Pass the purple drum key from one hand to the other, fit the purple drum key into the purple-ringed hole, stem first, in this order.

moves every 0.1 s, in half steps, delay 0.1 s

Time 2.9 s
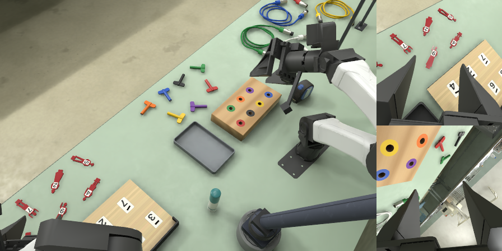C554 R557666416440560553421445472075 L428669310505568574600493500075

hold
L499498504498508510500
L498494512495520528500
L506494523493536541500
L518494538493552554497
L529494552495566564500
L536492561498578571497
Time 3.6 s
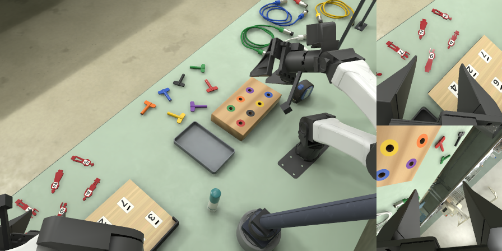C554 R557666416440560552421445472075 L430670314508569572599503486072

L540498570499584573500
L544504575502588571497
L544510575504590570500
L544512575508588568497
L543514577510588569500
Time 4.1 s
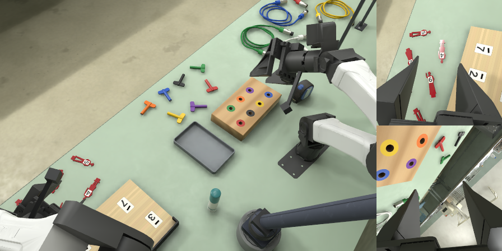C554 R557666416440560552421445472075 L441670327519572567575534443063

L545516579513590567497
L547514579516590568500
L545512581519590566497
L545512581523590565500
L545512581523590563497
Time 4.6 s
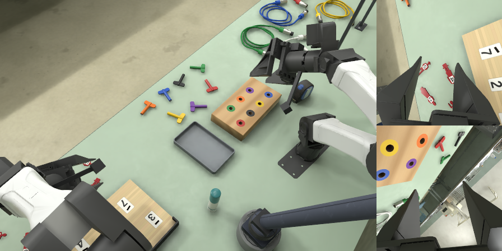C554 R557666416440560553421445472075 L453671341529574561523557421057

L545512581525590563500
L547512579528590562497
L547514579530590560500
L547518579532590558496
L547522577533592557500
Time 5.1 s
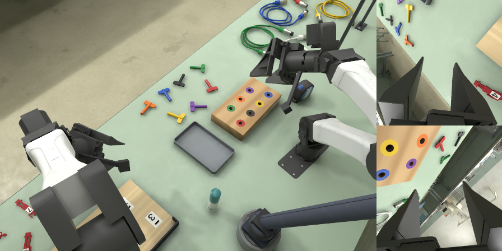C554 R557666416440560552421445472075 L465672355536575555464566434047

L550524572531592554497
L553524570531594552500
L553524568532594550497
L553524568532596548500
L553524568534596547497
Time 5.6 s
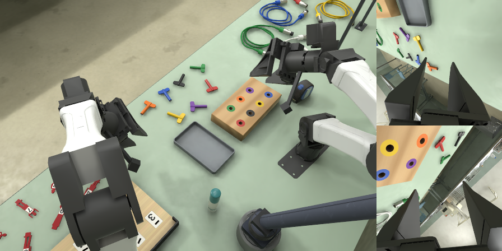C554 R557666416440560553421445472075 L477674369544576547420557482041

L553526568535596545500
L553526568537596543500
L555526569537596543500
L555528571539596541500
L555528571539598541500
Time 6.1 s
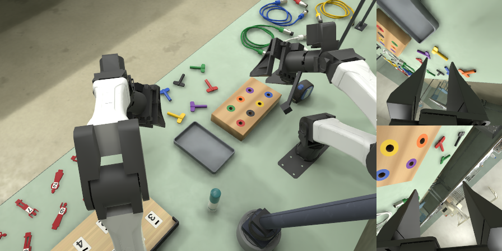C554 R557666416440560553421445472075 L488676381549577540414538533038

L557530571542598540497
L557532571542598538500
L557532569542600536500
L559532567543600532500
L564532566544600528500
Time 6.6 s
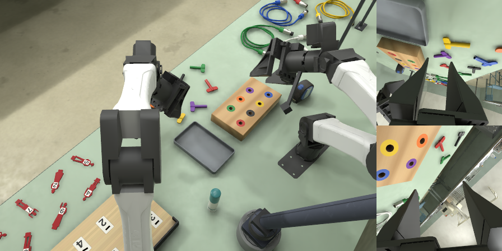C554 R557666416440560552421445472075 L499679394554578533439508579035

L567532560541594523500
L566530552535584518500
L559528543528572513500
L551526533523558508500
L538522525515544505500
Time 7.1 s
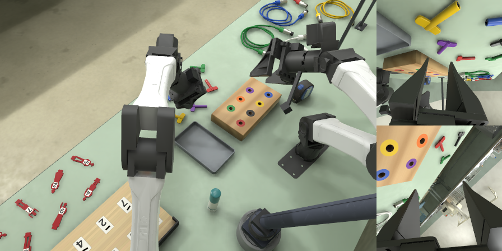C554 R557666416440560552421445472075 L510682407557578526485480597035

L528520515
L519518509504520501500
L516516501500512500500
hold
L513516494
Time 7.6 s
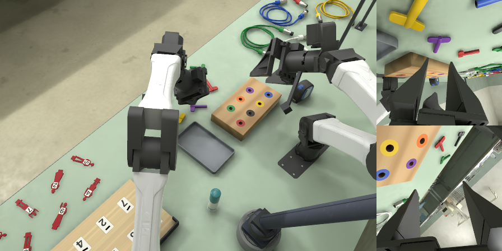C554 R557666416440560552421445472075 L512682410558578524495474596035

hold
L516528503498504500500
L518546511499500504495
L527564517501500506500
L533584518503500507500
L534596512
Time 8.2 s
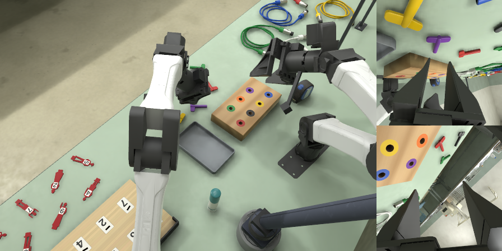C554 R557666416440560552421445472075 L514683411558578525496472596030

L528600503495498505497
L518588499495498505500
L510570500495498505500
L504554499495498503500
L504554499495500503473
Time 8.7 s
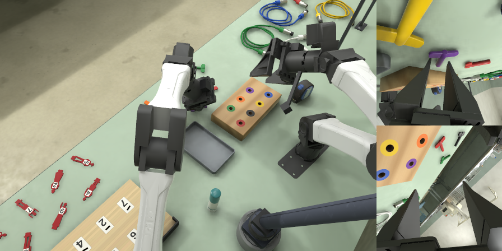C554 R557666416440560553421445472075 L518692411557579524497473596027

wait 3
L501550492493500505500
hold
hold
R505492495499498492500 L499522482484492499500
R508480489501496482500 L497496471473484491500
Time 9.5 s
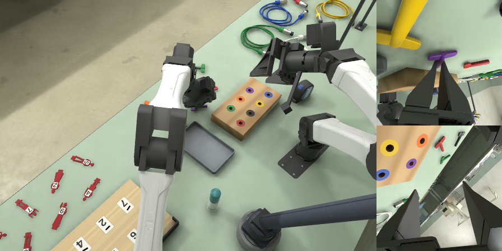C554 R557666416440560552421445472075 L519692412557578525497472596009

R509460485506492475500 L498472463460468483500
R505436483512486466500 L503446458450454475500
R501422484521478461500 L512420457445442466500
R495418483526474456497 L511406451442432459500
R489424480533468453500 L506410442437428456500
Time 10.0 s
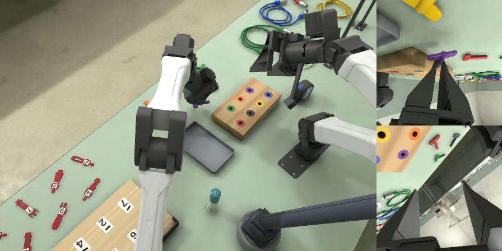C554 R555657413442563551419456461074 L519683409560576524478486597009

R485434479535466451500 L503414436433426456500
R483446479539466452500 L504404440433428456500
R483458481542468455500 L507394446435428456500
R483468483544468457500 L513396451435430456500
R480474484546468459497 L514406458434430458500
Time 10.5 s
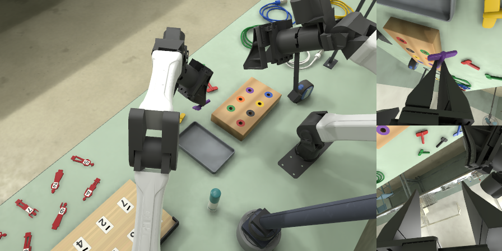C554 R547644407442565549428486432072 L519675400567571521442532575009

R474476487549468464500 L512424464430432457500
R464474488552468469500 L513440470426432459500
R462486487554466471500 L512454476420432458500
R462498487555466473500 L512466480416432459500
R460502487557466476500 L511468486414434458500
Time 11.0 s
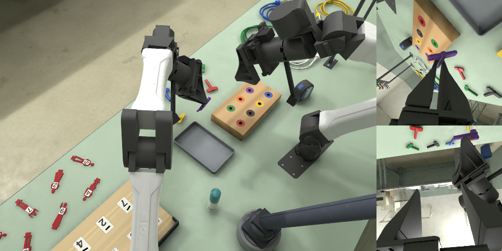C554 R540643400441564549446513417069 L519670397572566521431562538009

R458512486557466476497 L512470492414436458500
R456522482557466476500 L510474502416438459500
R455522480557464477500 L510478512418438457500
R453520478558464482500 L509488518416440457500
R453518478557464486500 L504492521418444459500
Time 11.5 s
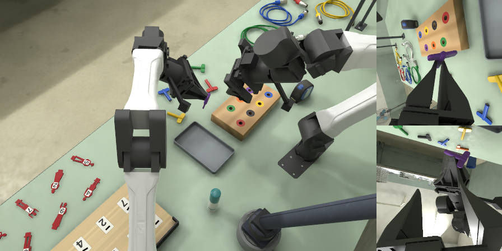C554 R533647394437559550472543414066 L520664396577560521441580485009

R457520478553468487500 L504490513426450461500
R463522481549470488500 L501482504435456464500
R470520485540476491500 L501472494448464471500
R476516488532482493500 L500450490465472478500
R483512493523488496500 L501422492487480483500
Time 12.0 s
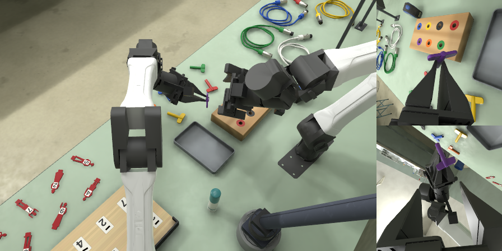C554 R526652388431552550495565425066 L520669396581556517465569437009

R487510496517492497500 L500408498502488486500
R492508501
L500440500
hold
hold
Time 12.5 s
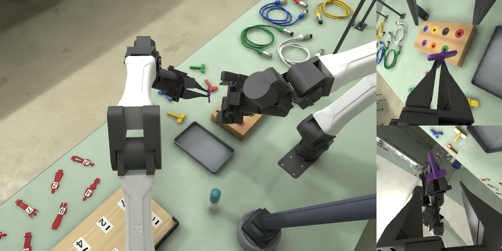C554 R525653387429550550498569428066 L521660396582553520470570435009

R487500502507492495500
R477496504508486491500
R464494508508478489500
R454492510506474487497
R446492517506472487500
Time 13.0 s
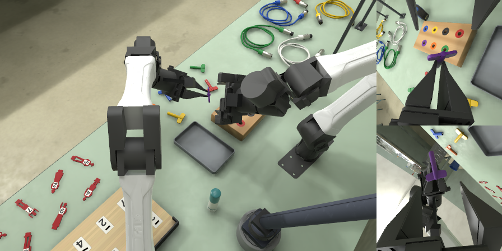C554 R524654388430552549504571430066 L521660396582553520470570435009

R442494520506474489500
R448508519506478491500
R460522519504484490497
R473528514503488492500
R484528509501492494500
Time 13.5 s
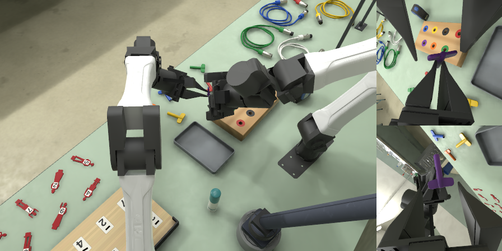C554 R518656393431557545516572433060 L521660396582553520470570435009

R491526505
hold
R496518501
R496514501500498498460
R496512501500498498460
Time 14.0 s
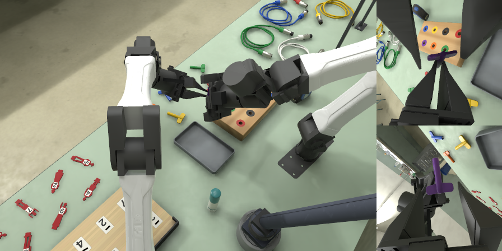C554 R517658394431558544518572434058 L521660396582553520470570435009

R498512502500498498460
R498512502500498498490
R498512502500498498490
R498512502500498498490
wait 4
L500500500500500500500
hold
hold
hold
L500498500500500500510
hold
hold
hold
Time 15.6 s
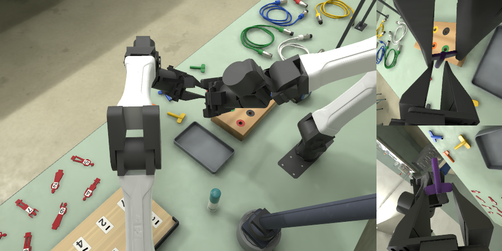C554 R517658394431558544518572434041 L521660396582553520470570435019

R503506505498504500500 L493492495500500498500
R514494513493516505500 L475480481501504496500
R528488523486532510500 L454462463499506496500
R547490535478548512500 L427442442501506494500
R561488545473560516500 L411424431505504495500
R570484555468572519500 L411422429509502495500
R573484558468578523500 L429422433511500496517
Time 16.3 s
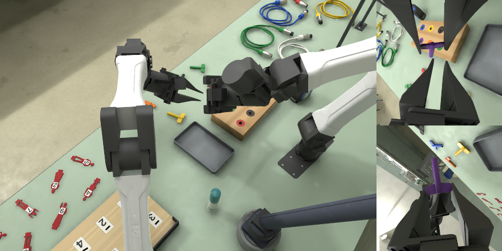C554 R521660398438560549505566425041 L511659391582554518470568433019

R577488560465580524500 L454432439
R575492558465580526500 L476450453507502495500
R572494553465580528500 L489468468
R567494548464578530500
R559496543465576535500
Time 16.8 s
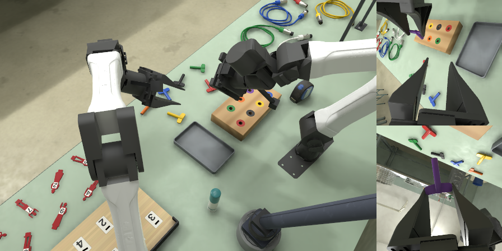C554 R534660408455565562464550421041 L502652384582553521471570435036

R557498543465574535500
R556502542467574535500
R553504544469574535500
R551506547473576536500
R547512547478572535500
